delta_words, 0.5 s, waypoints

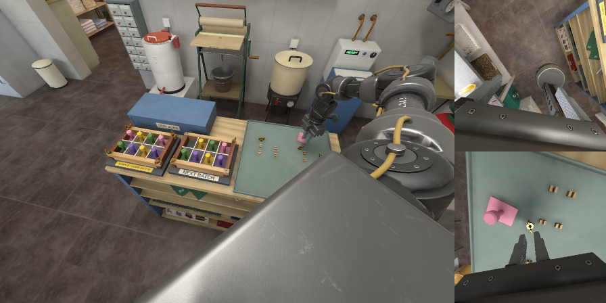R 401 654 580, 0 100 0, 26 0 -97, 16. L -603 247 -64, 0 100 0, 81 0 59, 110. Base. Head -36 53. Camera 1606, 0 80 61, 100 0 0

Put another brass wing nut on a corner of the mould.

R down 58 cw 1 L right 0 B500500500
